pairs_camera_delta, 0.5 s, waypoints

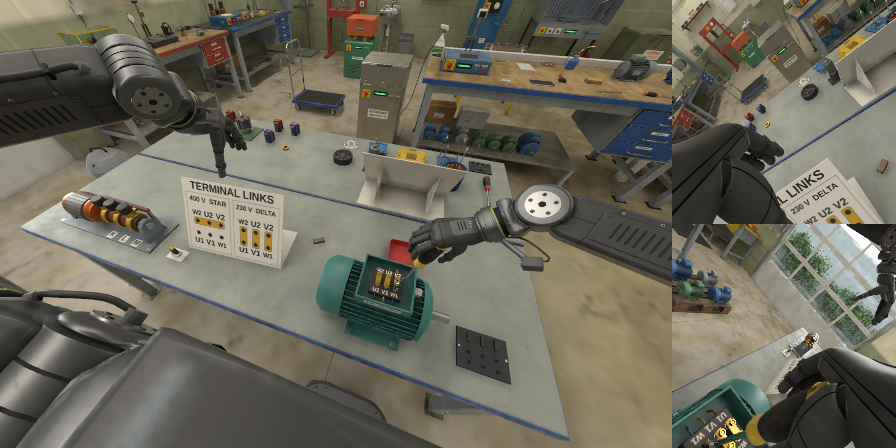R 197 70 479, -20 58 79, -98 -19 -10, 50, tips 13 8 104, 18 71 105, 4 70 105, -10 71 102, -23 73 92. L -220 -139 476, 0 64 76, -12 76 -64, 81, tips 13 10 103, 18 -89 104, 3 -90 105, -11 -90 102, -24 -88 86. Base. Camera 802, 0 -64 -77

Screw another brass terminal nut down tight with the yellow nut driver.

R: position x=+0 y=-1 z=+1 rotation rx=+0.1 ry=+0.0 rz=+0.0 grip=-18 thumb thumb_x=+0 thumb_y=+9 thumb_z=+0 index index_x=+0 index_y=-10 index_z=+0 middle middle_x=+0 middle_y=-10 middle_z=+0 ring ring_x=+0 ring_y=-10 ring_z=+0 little little_x=+0 little_y=-9 little_z=+0 | L: position x=+0 y=+0 z=+0 | base forward=+0 left=+0 turn_left=+0.0
